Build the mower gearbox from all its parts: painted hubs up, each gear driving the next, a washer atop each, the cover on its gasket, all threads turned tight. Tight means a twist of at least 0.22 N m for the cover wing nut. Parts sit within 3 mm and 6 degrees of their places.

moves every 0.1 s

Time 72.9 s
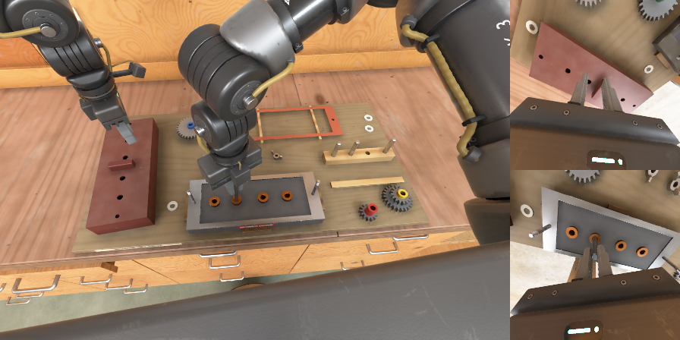C556 R488615313500600500583500556011e537516334 L422608346500600500549500413026e384520303 E491557

R500507500
R500507500
R500507500
R500507500
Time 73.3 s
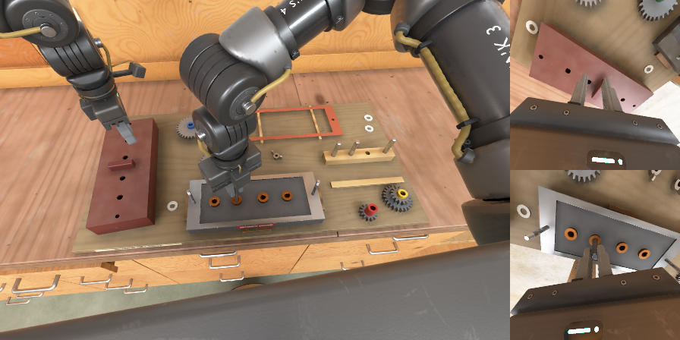C556 R488617313500600500583500556011e537518334 L422608346500600500549500413026e384520303 E491557

R501507500
R501507500
R501507500
R500507500
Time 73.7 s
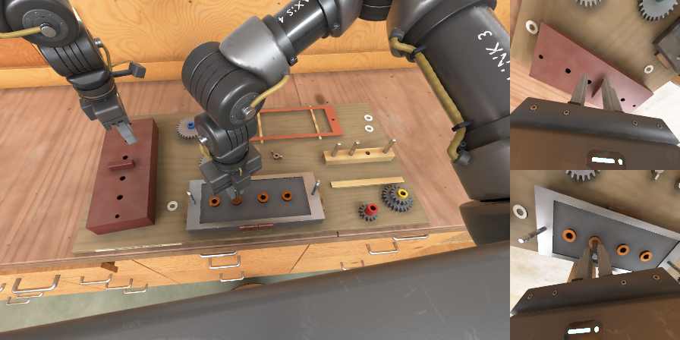C556 R488620313500600500583500556011e536521335 L422608346500600500549500413026e384520303 E491557

R500507499
R500505499
hold
R500504500
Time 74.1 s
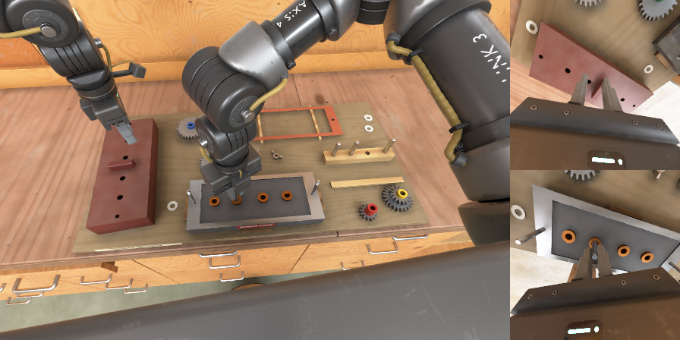C556 R488621313500600501583500556011e536521335 L422608346500600500549500413026e384520303 E491557

hold
R500501500500500500500
hold
hold
hold
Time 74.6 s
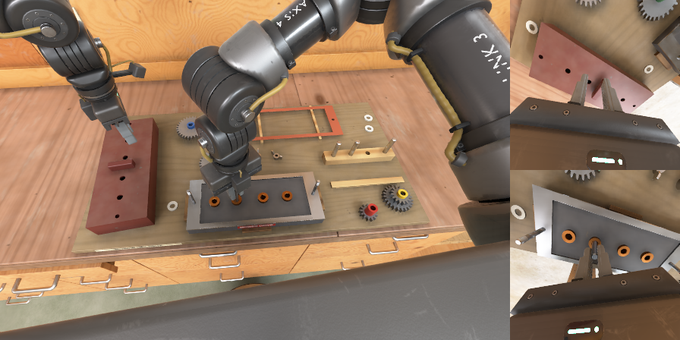C556 R488621313500600500583500556011e536521335 L422608346500600500549500413026e384520303 E491557

hold
hold
R500501500500500500515
hold
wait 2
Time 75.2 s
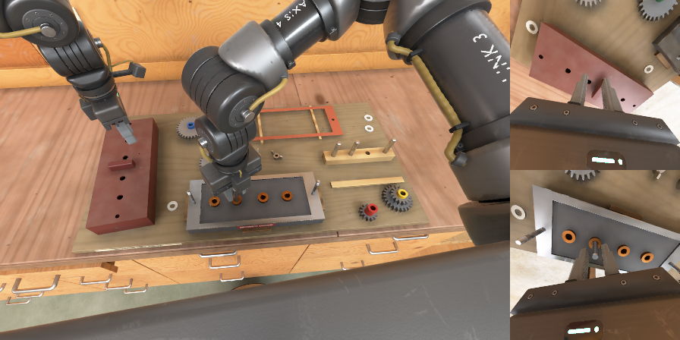C556 R488621313500600500583500556026e536521335 L422608346500600500549500413026e384520303 E491557

hold
hold
hold
R500496499
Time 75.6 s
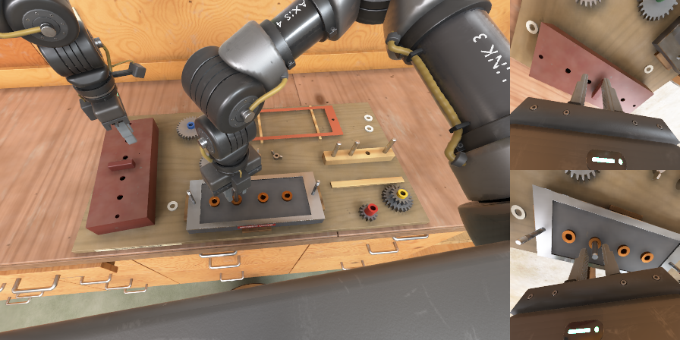C556 R488621313500600500583500556026e536521335 L422608346500600500549500413026e384520303 E491557

R500489499
R501477500
R505468502
R520473509
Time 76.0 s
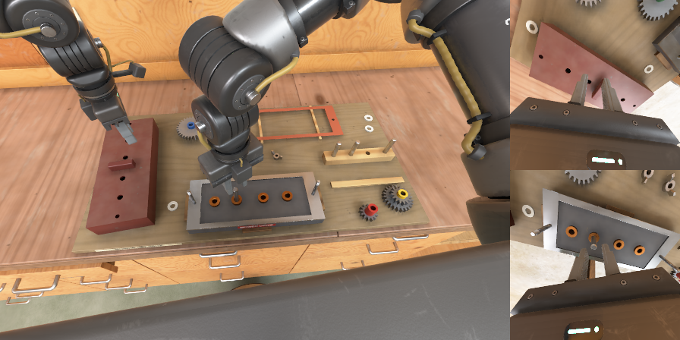C556 R489610314500600501583500556026e539515333 L423608346500600500549500413026e384520303 E491557

R537485517
R549496522
R551499524e557495504
R551500524e556496500
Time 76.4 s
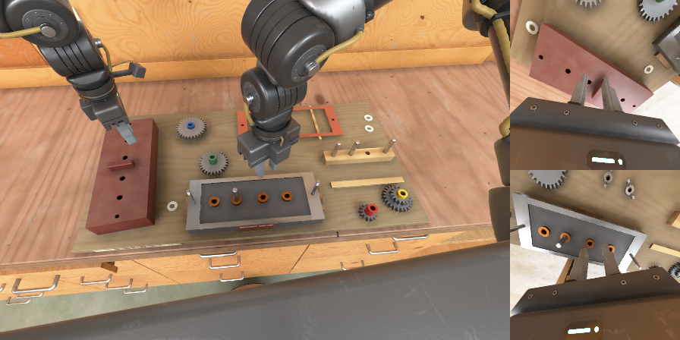C556 R508608322500600500583500556026e558512335 L422608346500600500549500413026e383520303 E491557

R549499523e556497497
R549499522e555498494
R550499522e554500491
R551500523e554501488
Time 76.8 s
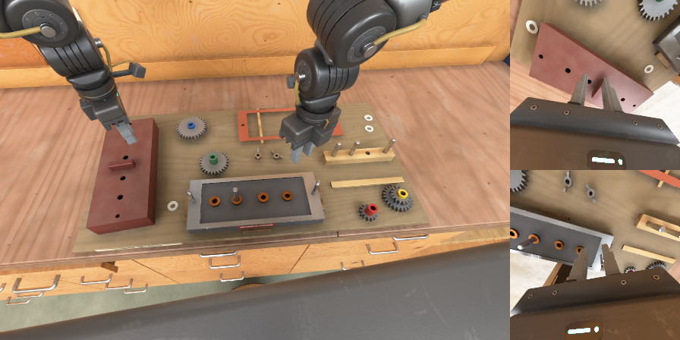C556 R528607332500600500583500556026e581512333 L422608346500600500549500413026e384520303 E491557

R551500524e552502486
R550499523e548503484
R549499523e545503482
R549500523e542504481
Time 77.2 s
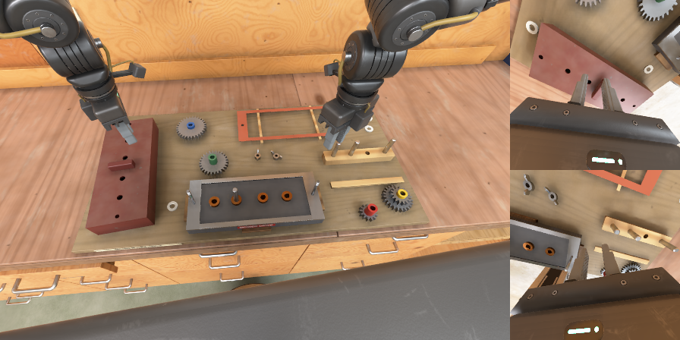C556 R548607341500600500583500556026e601514327 L422608346500600500549500413026e384520303 E491557

R549501523e538505481
R546505521e531508484
R540510518e525509487
R525512512
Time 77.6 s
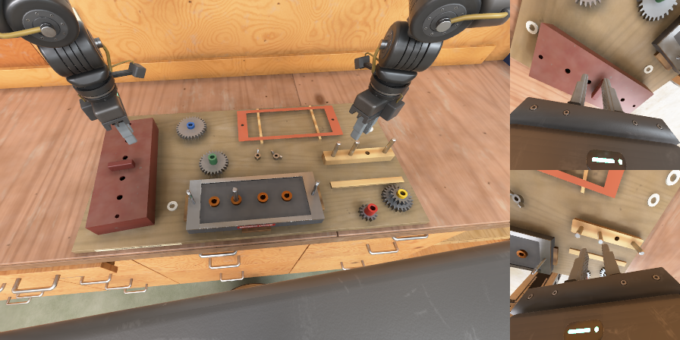C556 R566609349500600500583500556026e614518321 L422608346500600500549500413026e383520303 E491557

R510512505
R502509501
R500506500
hold
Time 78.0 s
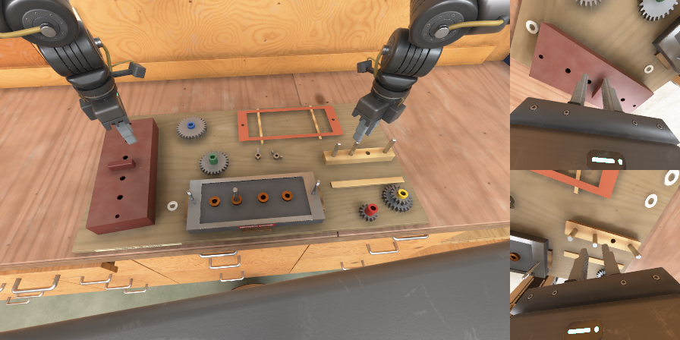C556 R567612350500600500583500556026e616520320 L422608346500600500549500413026e384520303 E491557

hold
hold
hold
hold
R500507500
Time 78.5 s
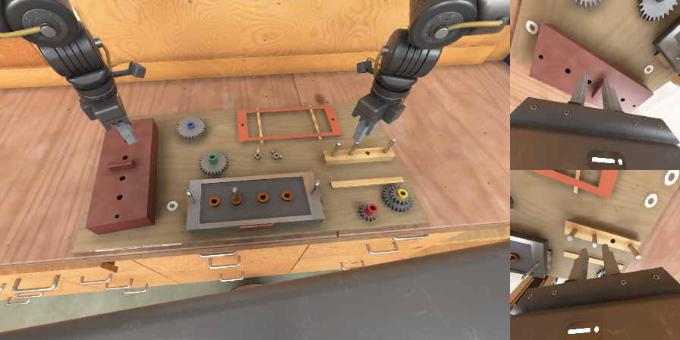C556 R567612350500600500583500556026e616520321 L422608346500600500549500413026e384520303 E491557

R500513500
R500520500
R500522501
R500520501
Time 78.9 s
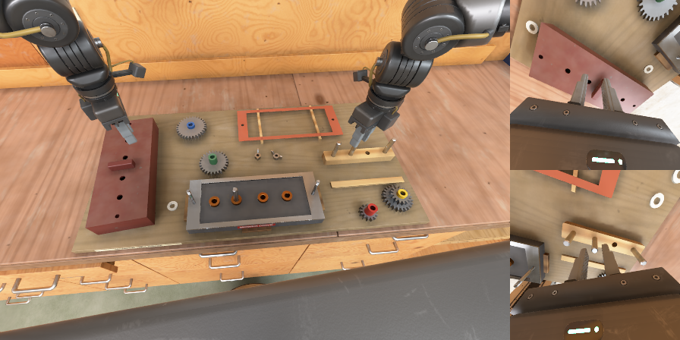C556 R567618350500600500583500556026e615524322 L422608346500600500549500413026e384520303 E491557

R500516500
hold
R500504499
hold
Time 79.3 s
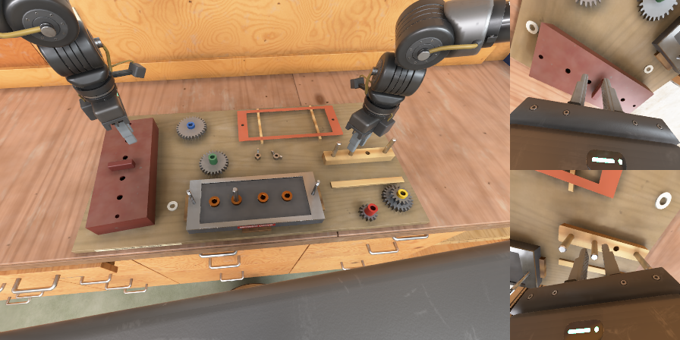C556 R567622350500600500583500556026e615527323 L422608346500600500549500413026e384520303 E491557

R500501500500500500474
hold
hold
hold
hold
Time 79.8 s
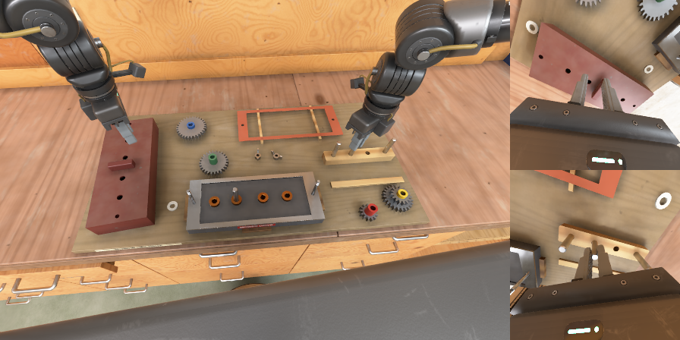C556 R567622350500600500583500556011e615527323 L422608346500600500549500413026e384520303 E491557

hold
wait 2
R500495500
R499486500
R498472499
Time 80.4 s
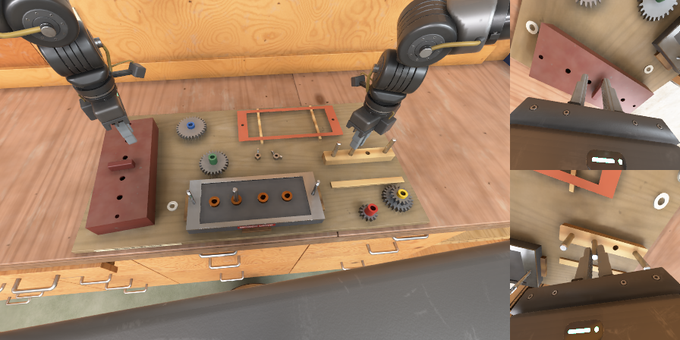C556 R567620350500600500583500556011e615525323 L422608346500600500549500413026e384520303 E491557

R496461498e499472490
R486454494
R475454489
R464462484
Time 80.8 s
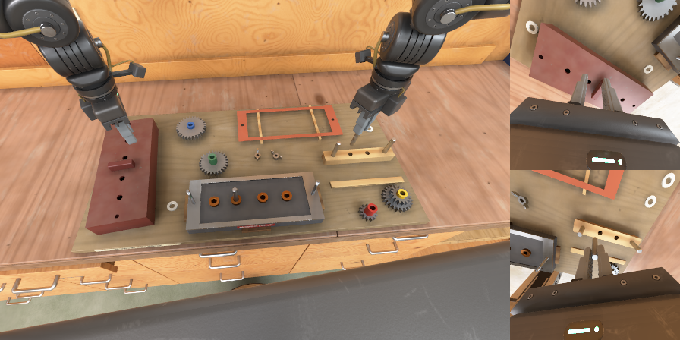C556 R562603348500600501583500556011e613514320 L422608346500600500549500413026e383520303 E491557

R456470482
R451479480e465476508
R449484479e461478509
R448489478e458481509
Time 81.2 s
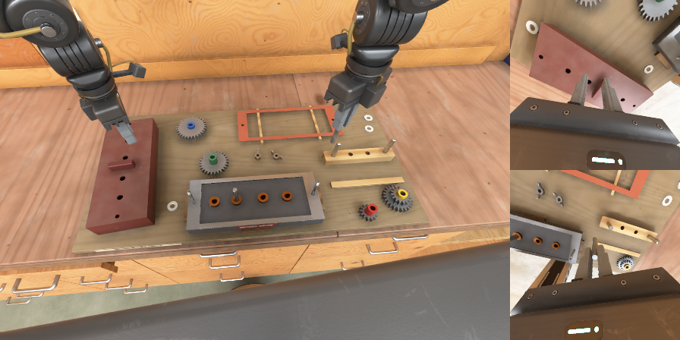C556 R543593340501600501583499556011e599505323 L422608346500600500549500413026e384520303 E491557

R447492478e456485509
R447495478e454488508
R447497478e452490507
R446499478e449492506
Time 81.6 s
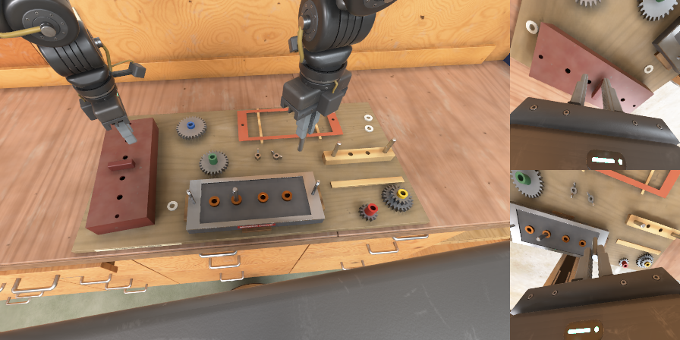C556 R522589331500600500583499556011e580500327 L422608346500600500549500413026e384519303 E491557

R447501479e448494504
R447504478e448496502
R447506478e447499500
R448510478e446503498
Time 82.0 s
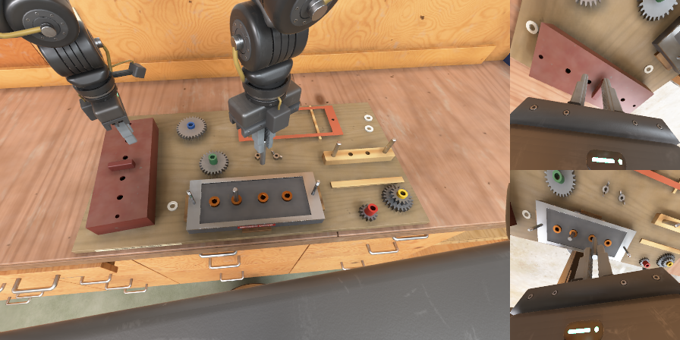C556 R500591323501600500583499556011e558499329 L422608346500600500549500413026e384520303 E491557

R449514479e446507497
R451521480e448512497
R456528481e451518497
R466536486e459523499
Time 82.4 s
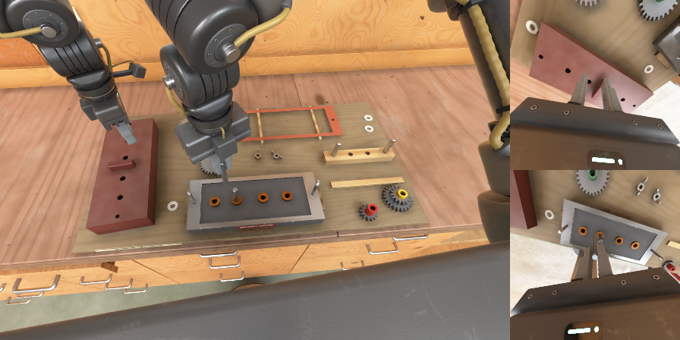C556 R481598315501600500583499556011e536505328 L422608346500600500549500413026e384520303 E491557

R478538491e471525502
R489531496e483520503
R497520498e493512503
R500511500e498505502
